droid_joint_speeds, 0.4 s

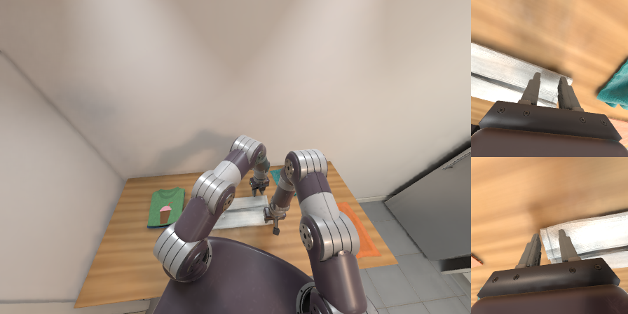R joints -26 61 1 119 4 -5 0, 365 -41 835, 6 2 -100, -39 92 0, 37. L joints -15 61 11 81 7 31 -134, 482 60 855, -9 -4 -100, 60 -80 -2, 36. Torso joints 787. Base. Head 20 48. Camera 18 26 1661, 63 23 -74, 34 -94 0

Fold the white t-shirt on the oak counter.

[-0.10, 0.04, -0.04, -0.12, 0.05, 0.12, -0.11, 0.61, 0.15, -0.05, 0.04, 0.06, 0.02, -0.05, -0.02, 0.61, 0.000, -0.017, 0.010, -0.153, 0.00, 0.00]
